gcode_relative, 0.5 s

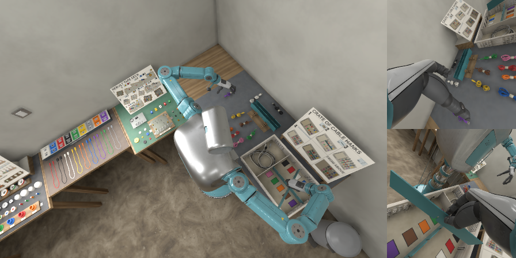R 344 -399 193, 0 0 -100, -42 91 0, 0, tips 15 39 124, 21 52 125, 4 53 125. L 348 345 308, 0 0 -100, -83 56 0, 96, tips 15 12 123, 21 -106 124, 4 -106 125. Base. Camera -44 -293 1450, 4 41 -91, 86 -47 -17

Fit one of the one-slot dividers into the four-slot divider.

T1 G91 G1 X16.5 Y-22.2 Z-6.3 A0.4 B-0.8 C-6.4 S0.5
